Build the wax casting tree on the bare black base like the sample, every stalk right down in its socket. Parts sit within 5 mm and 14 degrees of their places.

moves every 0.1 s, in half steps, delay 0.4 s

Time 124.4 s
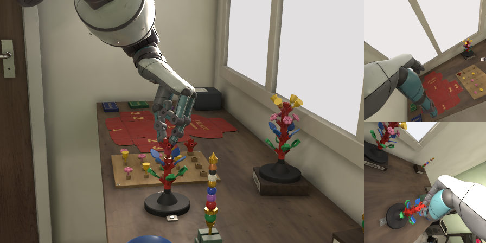C516 R495574487489594468581489442000t521542653i524570655m509555579e449478420 L447482605499600500403499476119t522514652i530370654m506370654e362497668

R500510500
R500508500
hold
hold
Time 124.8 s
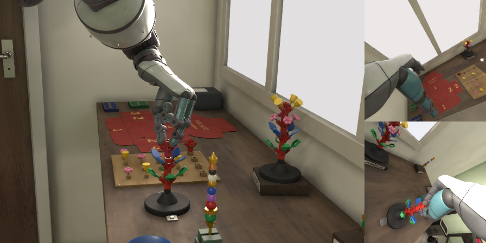C516 R495576487489594468581489442000t521542653i524570655m509555579e449479420 L447482605499600500403499476119t522514652i530370654m506370654e362497668

hold
hold
hold
hold
hold
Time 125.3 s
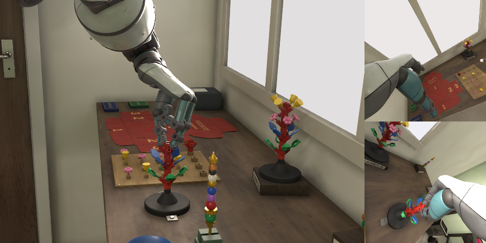C516 R495577487489594468581489442000t521542653i524570655m509555579e450479421 L447482605500600500403499476119t522514652i530370654m506370654e362497668

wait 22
Rt503511497m500501500
hold
Rt502508498i501491497
Rt500503499i500497499
Rt499500500i500501500m500499500
Rt500499500
Rt500499500i500501500
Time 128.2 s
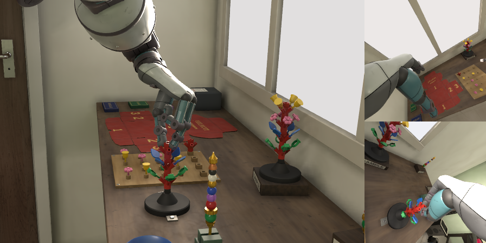C516 R495577487489594468581489442000t521542653i524570655m509556579e450479421 L447482605500600500403499476119t522514652i530370654m506370654e362497668

Rt500498500
Rt501496500i500503500
Rt501492500i499509499m500500502
Rt501487500i498512499m500500505
Rt501487500
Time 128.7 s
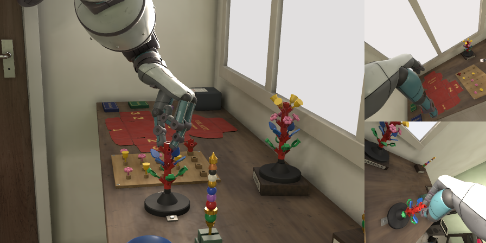C516 R495577487489594468581490442003t520541653i524572655m509555579e450479421 L447482605500600500403499476119t522514652i530370654m506370654e362497668

Rt501490500i499505500m500500509
hold
Rm500501505
Rt500502500m499500503
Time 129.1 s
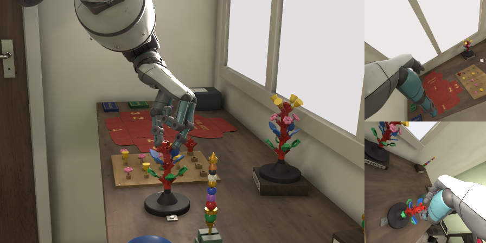C516 R495577487489594468581490442019t521529653i523583654m509555583e450479421 L447482605499600500403499476119t522514652i530370654m506370654e362497668

Rt500505500m499500503
hold
Rm500500502
hold
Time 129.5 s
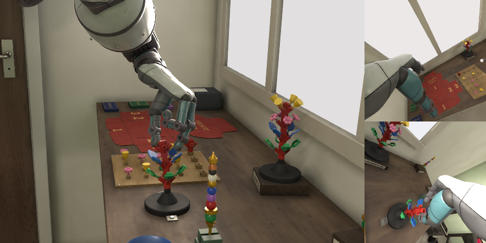C516 R495577487489594468581490442025t522524653i523584654m509555590e450479421 L447482605500600500403499476119t522514652i530370654m506370654e362497668

hold
hold
hold
hold
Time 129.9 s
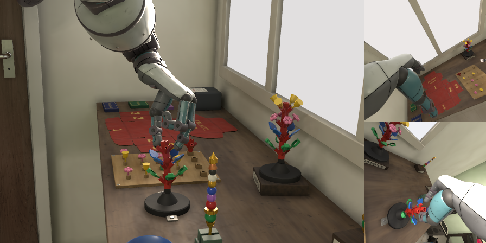C516 R495577487489594468581489442020t522529653i523584654m508554593e450479421 L447482605499600500403499476119t522514652i530370654m506370654e362497668

hold
R498492500
R498480500
R500462500500502500500t499501500
R498452504500504500500t499502500
R484458521500508500500t500503500
R469478542500510502500e513478545
R456514559498512502500e521486572
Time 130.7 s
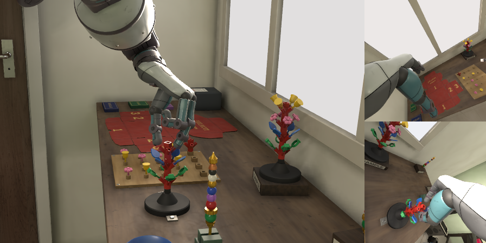C516 R495574487489594468581489442020t522529653i523584654m508554593e449477420 L447482605499600500403499476119t522514652i530370654m506370654e362497668

R451540571498514500500e521492590
R449560570500514502500e521508596
R451562569500514502500e516526587
R449570562500514502500e512550577
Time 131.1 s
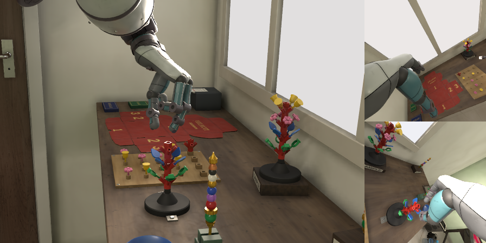C516 R491568493487594469578490438017t521532653i523584654m508554593e451473427 L447482605499600500403499476119t522514652i530370654m506370654e362497668

R453568561500514500500
R456568557502512500500e506542575
R460568551502512500500e504526577
R473562540500510500500
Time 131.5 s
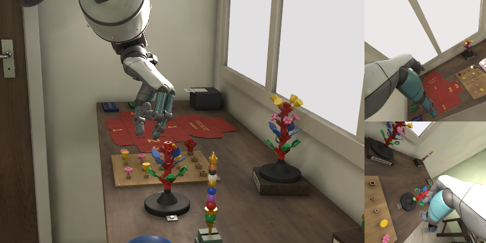C516 R480580507483594470571490430017t522532653i523584654m508554593e455479445 L447482605499600500403499476119t522514652i530370654m506370654e362497668

R482558527500508500500
R489552513
R496544504
R500532498
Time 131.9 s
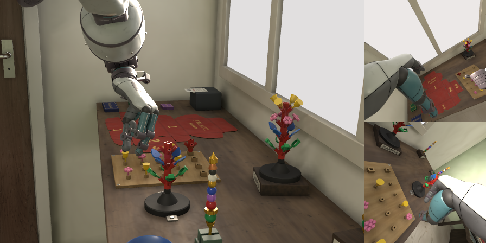C516 R471594519481594472564490424017t522532653i523584654m508554593e456486460 L447482605499600500403499476119t522514652i530370654m506370654e362497668

R500522498
R500510500
hold
R500500500
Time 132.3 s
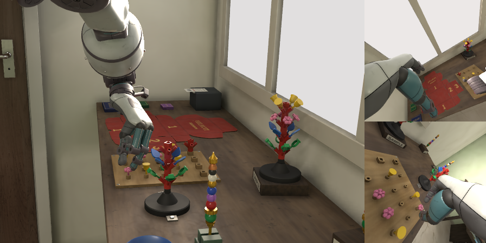C516 R469605521480594472562490422017t522532653i523584654m508554593e455493464 L447482605500600500403499476119t522514652i530370654m506370654e362497668

hold
hold
Rt500503500i501496500
hold
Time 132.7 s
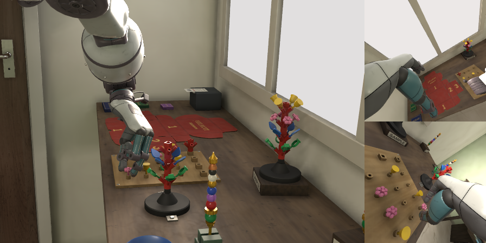C516 R469607521480594472562490422017t522532653i523584654m508554593e455494464 L447482605500600500403499476119t522514652i530370654m506370654e362497668

hold
Rt500503500i500496500
hold
Ri500496500
Rt499503500i500496500
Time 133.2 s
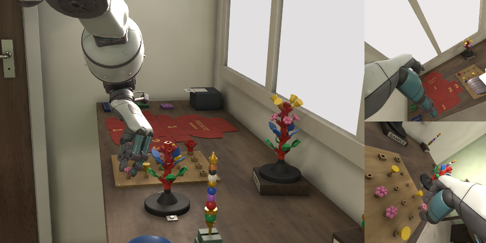C516 R469607521480594472562490422013t522535653i524581655m508554593e455494464 L447482605499600500403499476119t522514652i530370654m506370654e362497668

Ri500496500
Rt500503500i501496500
Rm500500499
Rt501506499i501493498m500500496
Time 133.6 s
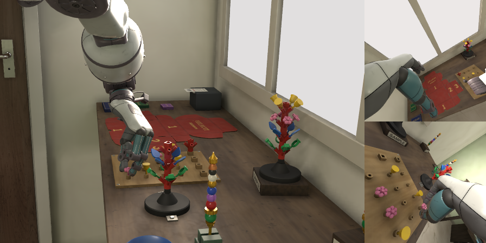C516 R469607521480594472562490422008t522537653i524577655m508554593e455494464 L447482605499600500403499476119t522514652i530370654m506370654e362497668

R500500500t501510497i501490496
R500490500m500500496
R500478500500500502500t501512497i501489497m500500496
R500462500504492504500m500500496
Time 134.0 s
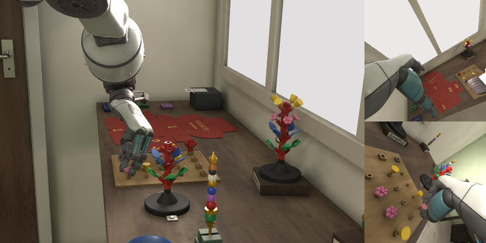C516 R469607521480594472562490422006t521538653i524575655m508554592e455494464 L447482605499600500403499476119t522514652i530370654m506370654e362497668

R500452498507484509500m500500496
R504440496511476513500m500500496
R506436496513472515500
R515436489515470517500i502489496m500500496
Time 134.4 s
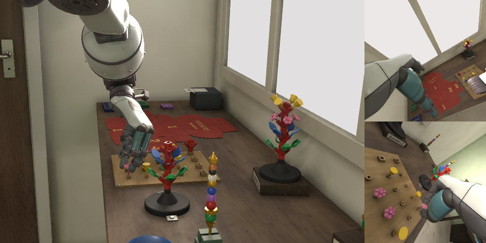C516 R469603521479594473564492423005t521539653i524574655m508555586e455491462 L447482605499600500403499476119t522514652i530370654m506370654e362497668

R526442480513468519500
R536450471513468519500
R543458467510468521500m500501498
R547466461510470521500
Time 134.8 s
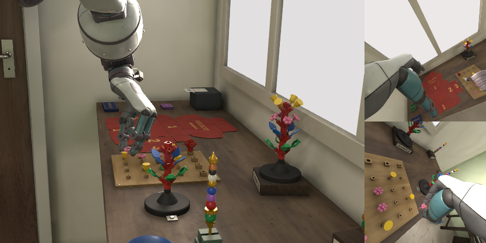C516 R470590520475594476578505437005t521539653i524574655m509555582e455480451 L447482605500600500403499476119t522514652i530370654m506370654e362497668

R549474460508470521500e487476439
R553478460508468521500
R553480462506468521500
R553484460504468520500
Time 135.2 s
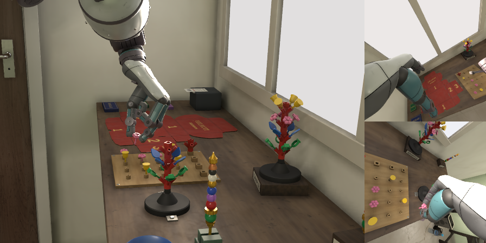C516 R478580514467591476588521458006t521539653i524574654m509556579e453473436 L447482605500600500403499476119t522514652i530370654m506370654e362497668

R553486458504468520500
R553488460502468520500
R553488460502470520500
R551488462501470520500
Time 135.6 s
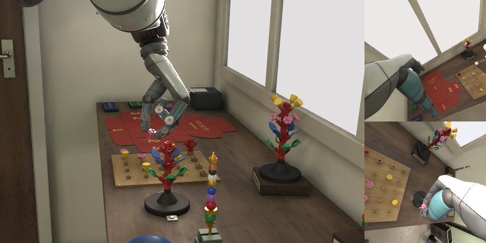C516 R489576505459587471591536480006t521539653i524574654m509556579e451471427 L447482605500600500403499476119t522514652i530370654m506370654e362497668

R547488461499470520500
R541492467499474516500t502512497i501490497
R532496474497480512500
R515502481497488508500
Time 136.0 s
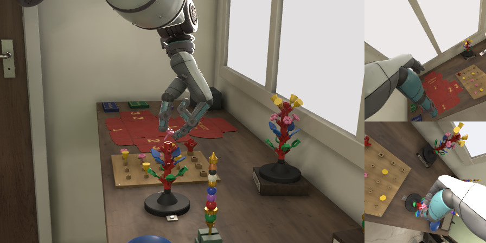C516 R500573496454580462587550500006t521539653i524574654m509556579e450472423 L447482605500600500403500476119t522514652i530370654m506370654e362497668

R503506490498494504500
R496506496
R498502500500498500500
hold
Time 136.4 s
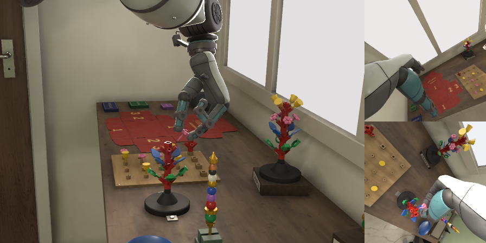C516 R506572490452575454580558512005t522539653i524574655m509556579e450473423 L447482605499600500403499476119t522514652i530370654m506370654e362497668

hold
hold
R498502500500504498500
R494504500500506498500
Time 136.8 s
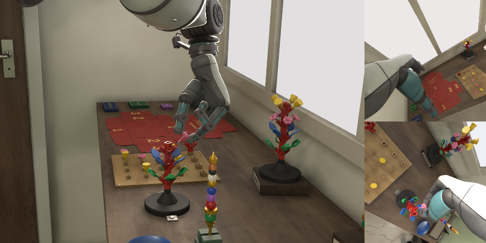C516 R506573490453574453580559513005t522539653i524574655m509556579e450473423 L447482605500600500403499476119t522514652i530370654m506370654e362497668

R492506499500504498500
R492506497
R494506498
R496506498
R496506500
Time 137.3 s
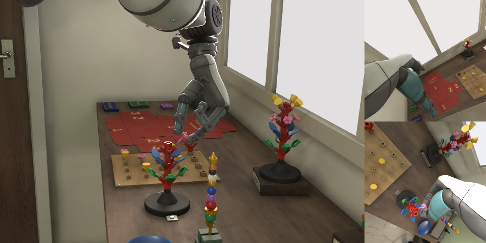C516 R505573490452575454581558511005t522539653i524574655m509556579e450474423 L447482605499600500403499476119t522514652i530370654m506370654e362497668

R496504500e500494502
R496506500
R496506500
R496510500
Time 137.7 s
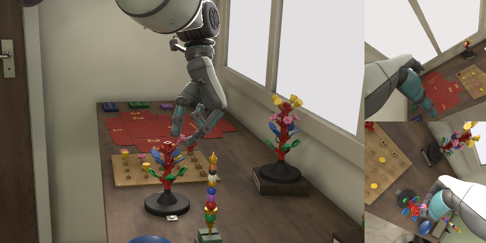C516 R504575489452575454581558511005t522539653i524574655m509556579e450474422 L447482605499600500403499476119t522514652i530370654m506370654e362497668

R496508498
R498506498502500500500
R498502498504498502500
R500500498
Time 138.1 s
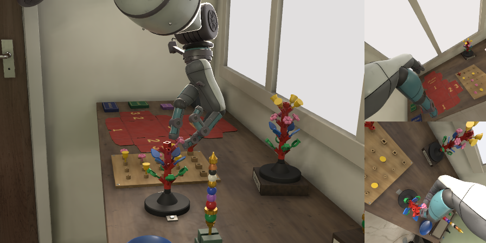C516 R503576489452575454581558511005t522539653i524574655m509556579e450474422 L447482605499600500403499476119t522514652i530370654m506370654e362497668

hold
hold
hold
hold
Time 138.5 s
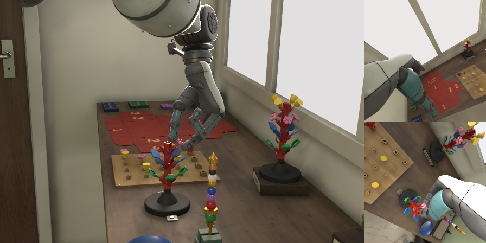C516 R503577489452575455580558513005t522539653i524574655m509556579e449474421 L447482605499600500403499476119t522514652i530370654m506370654e362497668

hold
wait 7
Rt502508498i501493498
Rt500502500i500498500
Rt500499500i500501500
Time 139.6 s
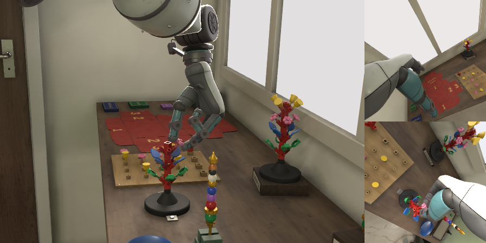C516 R503577489452575455580558512005t522539653i524574655m509556579e449474421 L447482605499600500403499476119t522514652i530370654m506370654e362497668

hold
Rt500499500i500501500
Rt500499500i500501500
Rt500496500i499504500
Rt500493500i499508500m500498504
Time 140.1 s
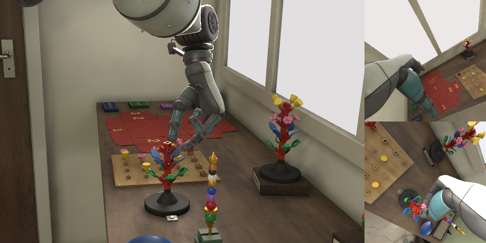C516 R503577489452575455580558512008t522538653i524576655m509556579e449474421 L447482605499600500403499476119t522514652i530370654m506370654e362497668

Rt500495500i499506500m500497506
Rt500498500m500499509
Ri500501500m500500506
hold
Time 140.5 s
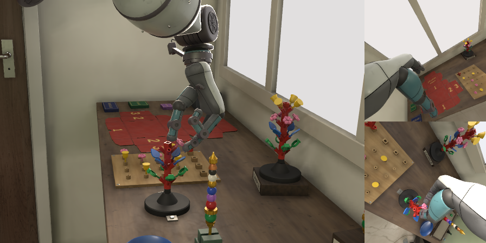C516 R503577489452575455580558512013t521534653i523580655m509555580e449474421 L447482605499600500403499476119t522514652i530370654m506370654e362497668

R502498500m500500503
R508492503
R513484509500502498500m500500503
R514482521502508494500m500500503
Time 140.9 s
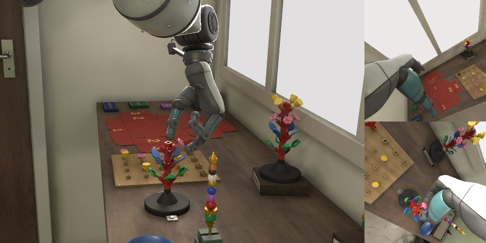C516 R503577489452575455580558512017t521532653i523584655m509554588e449474421 L447482605499600500403499476119t522514652i530370654m506370654e362497668

R510486533503514490500m500501502
R498500548501522484500m500501502
R488510559499528480500
R479518565499530480500
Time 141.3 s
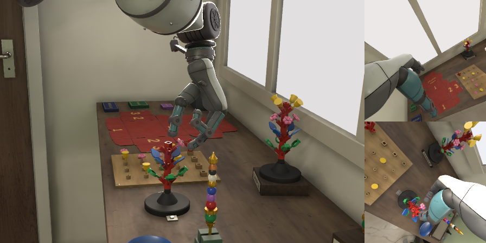C516 R505574491452577457581557511017t521532653i523584655m509553591e450474422 L447482605499600500403499476119t522514652i530370654m506370654e362497668

R477520562499532480500
R477522560500532478500
R477524560498530478500
R475524562496530480500e511504565
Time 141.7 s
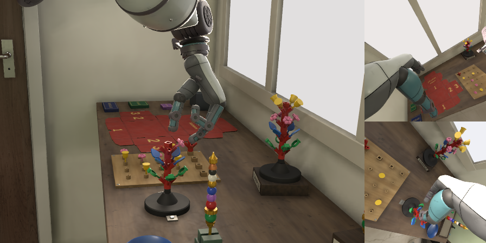C516 R503576502455583466589546495017t521532653i523584655m509554593e452473428 L447482605499600500403499476119t522514652i530370654m506370654e362497668

R475524562494530479500
R475524562494532479500
R475528562491532481500
R477526562491530481500
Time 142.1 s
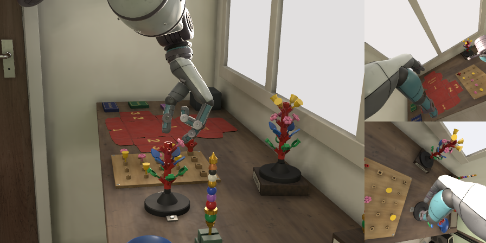C516 R499581516462589475591532474017t521532653i523584655m509554593e454475439 L447482605499600500403499476119t522514652i530370654m506370654e362497668

R477526562489530481500
R475530560487530481500
R475530560487530483500
R475532560487530483500
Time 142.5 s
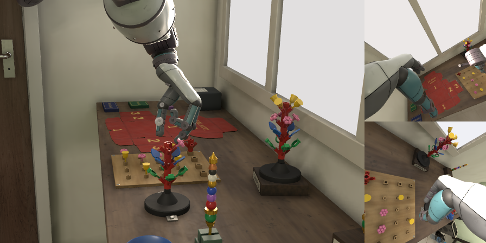C516 R494586529469593478586518453017t521532653i523584655m509554593e455478455 L447482605499600500403499476119t522514652i530370654m506370654e362497668

R478536557487530485500
R480544551487528487500
R487546539487524489500
R494546522493514491500
